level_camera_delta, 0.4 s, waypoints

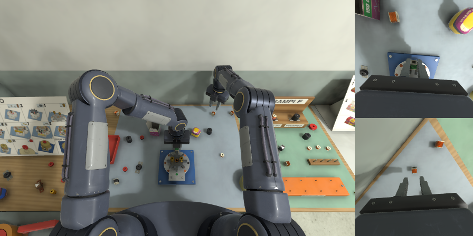R 205 705 630, 0 100 0, 77 0 -63, 31. L -3 740 393, 0 100 -1, 100 0 0, 18. Base. Head 0 52. Camera 1590, 0 79 61, 100 0 0

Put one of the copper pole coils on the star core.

R500500500500500500500 L500500495500501500491 B500501500
